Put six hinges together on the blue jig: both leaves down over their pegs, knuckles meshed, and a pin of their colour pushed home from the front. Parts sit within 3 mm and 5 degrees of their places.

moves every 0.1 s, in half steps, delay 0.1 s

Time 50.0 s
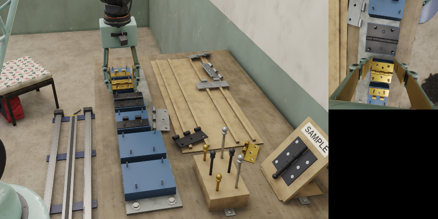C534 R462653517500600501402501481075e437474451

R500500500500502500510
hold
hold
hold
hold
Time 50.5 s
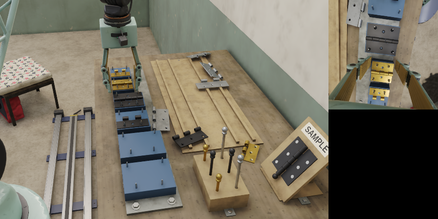C534 R462654517500600501402501482086e437474451

hold
R500498500
R500486500
R504472501
R527452508
R559444519500498500503
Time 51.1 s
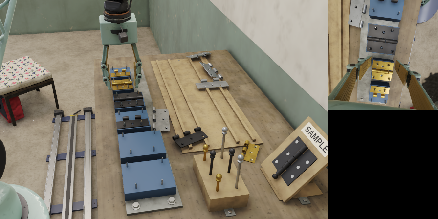C534 R463649518500600501402501482086e436472449

R592452528
R612470533
R625488539
R627496537
R627502537
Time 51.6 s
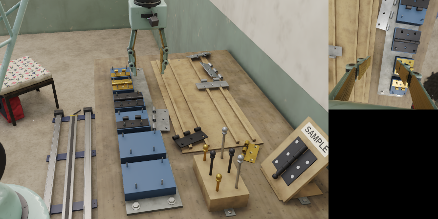C534 R489640525499600501402499481089e447474448

R627502537
R628500540500500496500
R626502539
R626508539
R625516537
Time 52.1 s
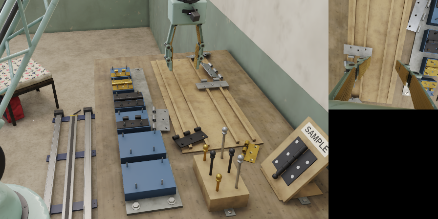C534 R526640536498600499402498481089e470491456

R612530533
R592538528
R563538521
R536530512
R515516506
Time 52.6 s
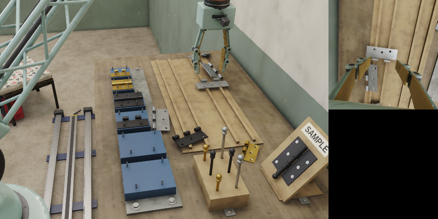C534 R546647542498600499402498481089e482504462

hold
hold
R500500500501500498500
hold
hold
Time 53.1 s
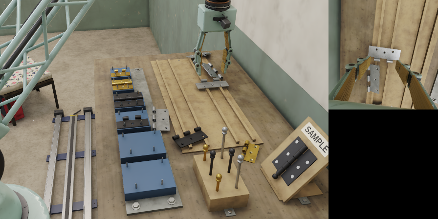C534 R547649543500600500402500481089e483505462

R499510502
R499522502
R499534502
R498536499
R500528500
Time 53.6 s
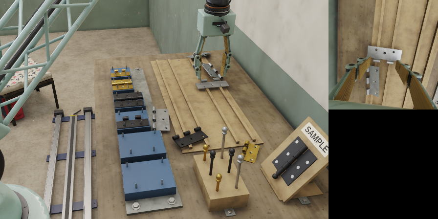C534 R547654543500600500402500481089e484507464

R500520500500500500476
hold
hold
hold
R500500500
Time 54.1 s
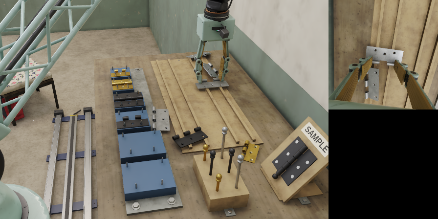C534 R547657543500600500402500481074e485509465

hold
R500498500
R500486500
R498468495
R484442474
R470426451
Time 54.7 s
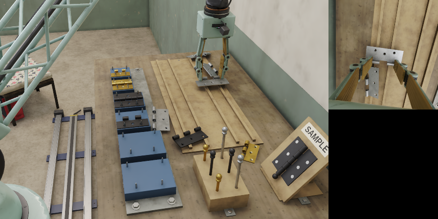C534 R546653542500600500402500481074e484508464

R452432421
R439458398
R433482387
R430492384
R430500384
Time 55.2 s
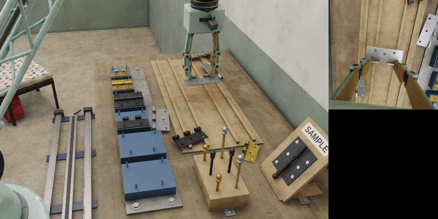C534 R532641518502600502402502481074e473485447

R430500384
R430498384
R428500383
R428500383
R430500384
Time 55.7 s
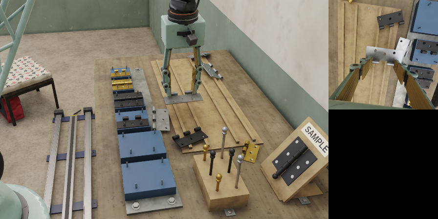C534 R513642488502600502402502481074e461469429

R430498384
R430500384
R430502384
R431506387
R437514393
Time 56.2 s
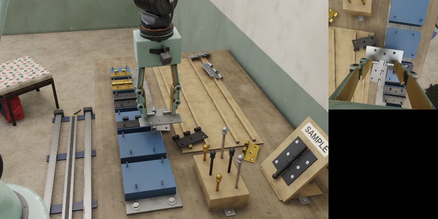C534 R493642455501600502402502481074e448457409

R444520407
R461522435
R476518463
R491510484
R498504495
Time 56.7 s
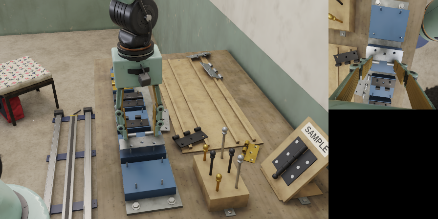C534 R483647439500600501402501481074e447455405

hold
hold
R500506500
R500512500
R500516500498500499500
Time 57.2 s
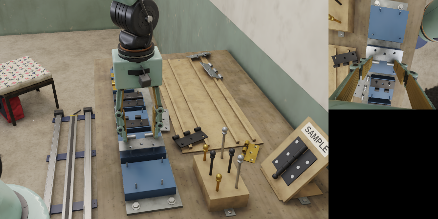C534 R483648439500600500402500481074e448455405

R500518500
R500520500
R500518500
R500510500
hold
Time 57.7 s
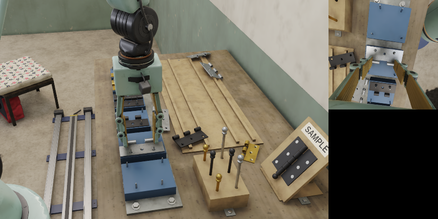C534 R483652439500600499402500481075e452458410

hold
R500500500
hold
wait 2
R500500500500500500510
hold
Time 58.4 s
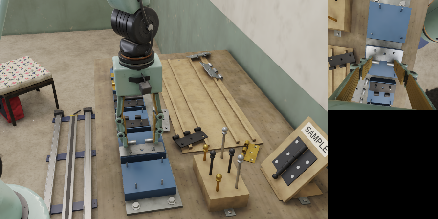C534 R483652439500600499402500481074e452458410

hold
hold
R500496500
R500482500
R515472506500496500500
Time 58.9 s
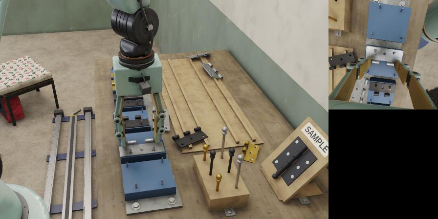C534 R483652439500600499402500481085e452458410

R550470520500488500500
R587480536500478500531
R611492546500470500500
R616506548500466500500
R613516545501468498500
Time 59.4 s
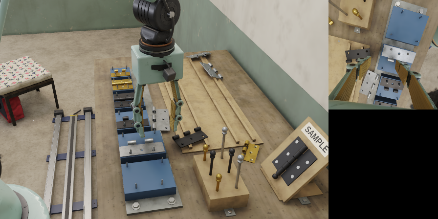C534 R502646447499600499407499464098e459461410

R593520537501474496500
R563518525501484496500
R535514516501492496500
R515506506502498494500
hold
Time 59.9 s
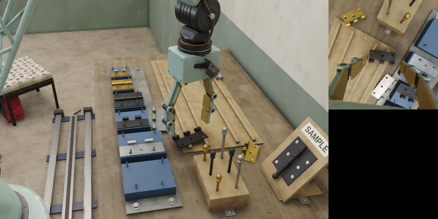C534 R520650454498600499414498448116e470467415

hold
hold
hold
R500510500
R500522500
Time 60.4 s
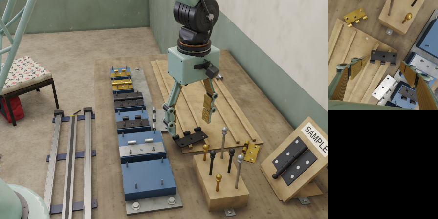C534 R520650454500600500414500449116e469467415

R500532500
R500534500
R500530500
R500520500500500500477
hold
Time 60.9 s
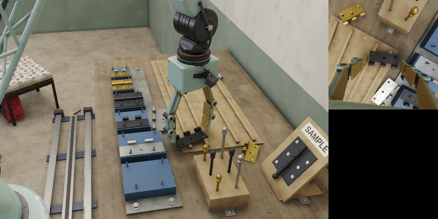C534 R520658454500600500414500449116e475471419

R500502500
hold
hold
hold
R500498500
R500488500
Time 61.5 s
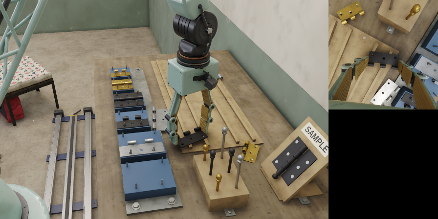C534 R520659454500600500414500449101e475471419

R497474501500496500500
R487462506500482500500
R477458510500464500500
R470464512500448500500
R467474513499440502500
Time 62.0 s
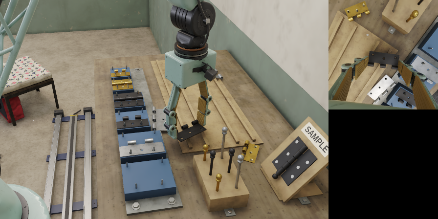C534 R518652455501600500422501438101e469467416

R469484513499436502500
R469486513499436502500
R466490515499436502500
R464490514499436502500
R466494515502436501500
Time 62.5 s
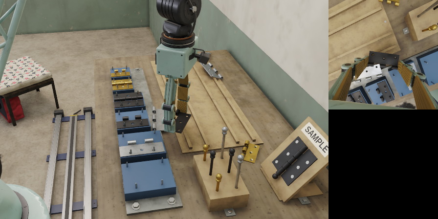C534 R509647459501600500469500405101e461463416

R467496513502438501500
R465498512499438502500
R464498514499436502500
R466498515499436502500
R464498514501436503500
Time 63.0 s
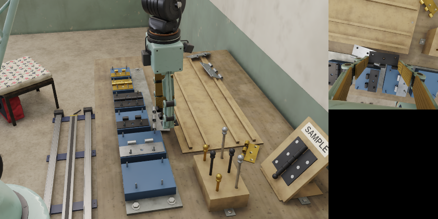C534 R500646462501600500528499404101e455462417

R464500514501436503500
R464500514500436500500
R464500514500438500500
R464500514500436500500
R466502515501436503500
